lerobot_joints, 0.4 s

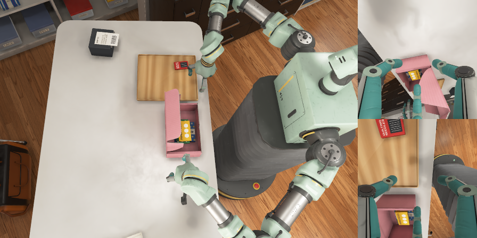R joints 91 54 -101 131 -128 98 80, 381 -231 983, 3 0 -100, -85 53 -3, 95, tips 0 -56 146, 48 28 146, -48 27 146. L joints 78 51 -74 105 -116 96 43, 498 205 1028, 6 -34 -94, 94 33 -6, 72, tips 0 44 146, 38 -22 147, -39 -23 146. Torso joints 438. Base. Camera 605 391 2100, -9 -35 -93, -100 5 8
{"right_j1.pos": 91.4, "right_j2.pos": 53.8, "right_j3.pos": -100.9, "right_j4.pos": 131.1, "right_j5.pos": -127.7, "right_j6.pos": 97.8, "right_j7.pos": 80.1, "right_grip.pos": 67, "right_thumb_x.pos": 0.0, "right_thumb_y.pos": -55.7, "right_thumb_z.pos": 146.5, "right_index_x.pos": 47.8, "right_index_y.pos": 28.0, "right_index_z.pos": 146.3, "right_middle_x.pos": -48.0, "right_middle_y.pos": 27.5, "right_middle_z.pos": 146.3, "left_j1.pos": 77.7, "left_j2.pos": 51.4, "left_j3.pos": -74.2, "left_j4.pos": 105.2, "left_j5.pos": -115.8, "left_j6.pos": 96.0, "left_j7.pos": 42.8, "left_grip.pos": 51, "left_thumb_x.pos": 0.0, "left_thumb_y.pos": 43.7, "left_thumb_z.pos": 146.3, "left_index_x.pos": 38.1, "left_index_y.pos": -22.0, "left_index_z.pos": 146.5, "left_middle_x.pos": -38.6, "left_middle_y.pos": -22.6, "left_middle_z.pos": 146.4, "t1.pos": 437.7, "forward.pos": 0.0, "left.pos": 0.0, "turn_left.pos": 0.0}

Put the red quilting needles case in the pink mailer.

{"right_j1.pos": 89.1, "right_j2.pos": 64.6, "right_j3.pos": -99.6, "right_j4.pos": 112.3, "right_j5.pos": -123.8, "right_j6.pos": 96.1, "right_j7.pos": 94.0, "right_grip.pos": 67, "right_thumb_x.pos": 0.0, "right_thumb_y.pos": -55.4, "right_thumb_z.pos": 146.5, "right_index_x.pos": 48.0, "right_index_y.pos": 28.3, "right_index_z.pos": 146.3, "right_middle_x.pos": -48.3, "right_middle_y.pos": 27.6, "right_middle_z.pos": 146.3, "left_j1.pos": 77.9, "left_j2.pos": 51.3, "left_j3.pos": -74.2, "left_j4.pos": 104.8, "left_j5.pos": -115.7, "left_j6.pos": 96.2, "left_j7.pos": 42.6, "left_grip.pos": 51, "left_thumb_x.pos": 0.0, "left_thumb_y.pos": 43.8, "left_thumb_z.pos": 147.1, "left_index_x.pos": 37.8, "left_index_y.pos": -22.0, "left_index_z.pos": 146.4, "left_middle_x.pos": -38.3, "left_middle_y.pos": -22.4, "left_middle_z.pos": 146.4, "t1.pos": 436.6, "forward.pos": -0.1, "left.pos": 0.1, "turn_left.pos": 0.0}
